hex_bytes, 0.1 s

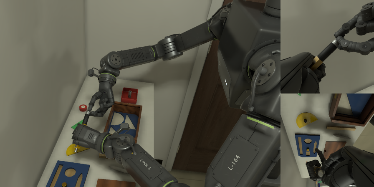R -106 528 620, -49 7 -87, 49 85 -21, 3, tips 9 32 102, 20 49 105, 5 46 102, -8 35 47, -18 35 43. L -141 603 584, -47 69 55, 83 56 0, 16, tips -12 -5 100, 18 -35 54, 4 -33 54, -8 -31 50, -18 -30 46. Base. Camera 1516, 7 57 82, 99 -12 0

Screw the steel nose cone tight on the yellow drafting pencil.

8027FA80C800800800FFF800800800800800800800800800800800800800800800800800800800800800D418008008007FE80A7F48008008007F58058238047F87F3800800800
